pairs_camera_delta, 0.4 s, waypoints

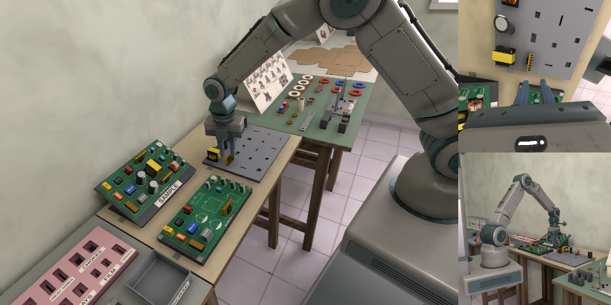R -5 -3 810, 9 78 62, 97 9 -25, 24. Base. Camera 1398, -9 -78 -63

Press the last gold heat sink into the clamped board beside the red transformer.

position x=+1 y=-13 z=+39 rotation rx=+1.8 ry=+12.5 rz=+9.9 | base forward=+0 left=+0 turn_left=+0.0
